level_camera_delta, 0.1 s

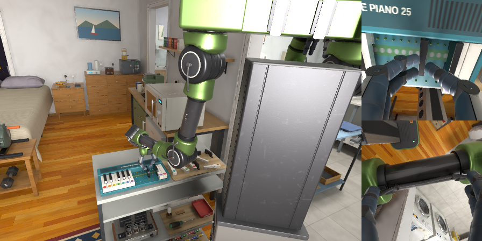R 520 30 825, 0 100 0, 15 0 99, 126, tips 0 -75 146, 12 74 147, -12 74 147. L -151 718 1005, 0 100 0, 91 0 42, 8, tips 0 13 145, 12 -12 147, -12 -11 147. Base. Camera 1641, 2 38 92, 100 -6 0

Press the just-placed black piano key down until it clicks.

R500500500 L500501501500500500496t500498500i500502500m500501500 B500500500
